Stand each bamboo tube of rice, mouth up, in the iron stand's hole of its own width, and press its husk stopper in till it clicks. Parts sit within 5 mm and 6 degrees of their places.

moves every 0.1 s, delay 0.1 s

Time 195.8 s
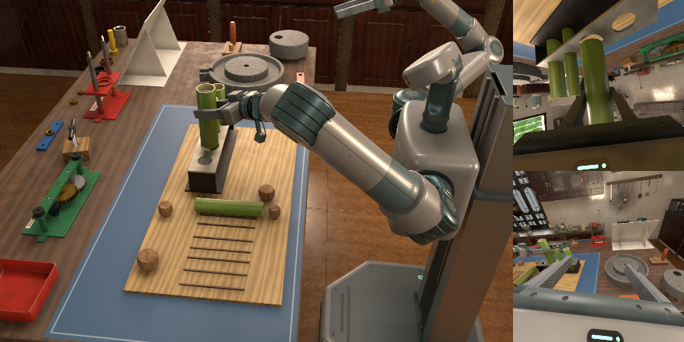C537 R563662670405531500508525597128e692694661 L458698575428538558438500422053e519632462

L501515499e482521496
L501521498e479525497
L501525498
L501528499500501500500
L502527499
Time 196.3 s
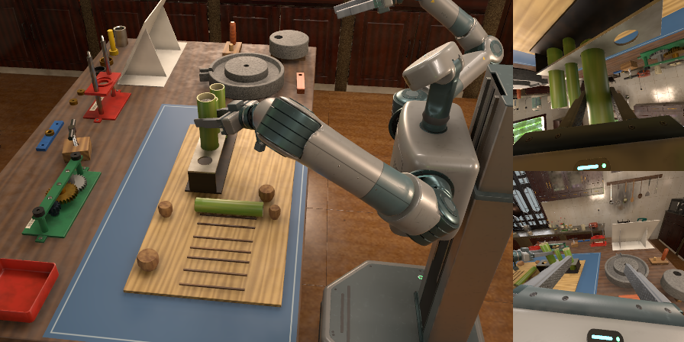C537 R563662670405531500508525597128e692694661 L458706575427538558438500422053e512641461

L501523499
L501518499
L501512499
L502507499
hold
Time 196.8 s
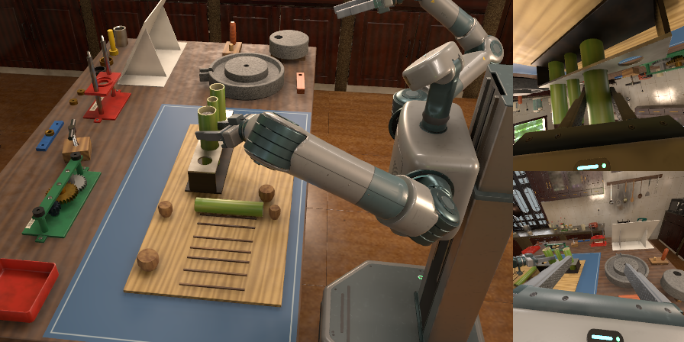C537 R563662670405531500508525597128e692694661 L458716575428538558437500422053e507649462

L501500499
hold
hold
hold
L501499498500500500510
L502498498
